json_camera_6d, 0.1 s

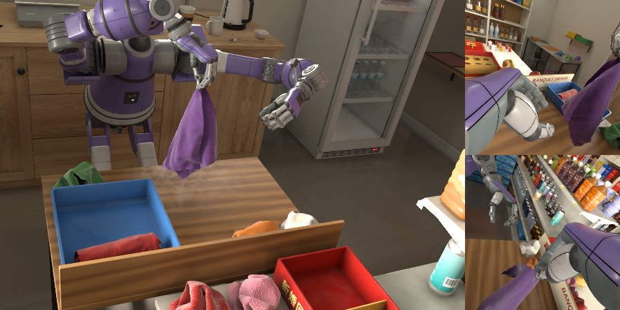R -83 -196 1298, -9 83 55, 96 21 -16, 0, tips 13 43 125, 20 51 126, 4 51 126, -12 47 122. L 98 -118 1470, -88 46 13, -12 -47 87, 28, tips 15 -25 124, 21 -69 125, 4 -68 125, -13 -69 122. Base. Camera 927, 16 -84 -52
{"right": {"position": [-0.083, -0.196, 1.298], "rotation": [0.246, -0.511, 0.823, 0.965, 0.212, -0.157], "gripper": 0.000, "thumb": [0.013, 0.043, 0.125], "index": [0.020, 0.051, 0.126], "middle": [0.004, 0.051, 0.126], "ring": [-0.012, 0.047, 0.122]}, "left": {"position": [0.098, -0.118, 1.470], "rotation": [-0.469, -0.750, -0.465, -0.116, -0.470, 0.875], "gripper": 0.028, "thumb": [0.015, -0.025, 0.124], "index": [0.021, -0.069, 0.125], "middle": [0.004, -0.068, 0.125], "ring": [-0.013, -0.069, 0.122]}, "base": [0.000, 0.000, 0.000]}

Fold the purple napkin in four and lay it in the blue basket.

{"right": {"position": [-0.080, -0.205, 1.294], "rotation": [0.213, -0.388, 0.897, 0.966, 0.220, -0.135], "gripper": 0.000, "thumb": [0.017, 0.062, 0.117], "index": [0.020, 0.039, 0.121], "middle": [0.004, 0.045, 0.123], "ring": [-0.012, 0.047, 0.122]}, "left": {"position": [0.088, -0.100, 1.474], "rotation": [-0.356, -0.775, -0.522, -0.171, -0.495, 0.852], "gripper": 0.028, "thumb": [0.015, -0.025, 0.124], "index": [0.021, -0.069, 0.125], "middle": [0.004, -0.068, 0.125], "ring": [-0.013, -0.069, 0.121]}, "base": [0.000, 0.000, 0.000]}
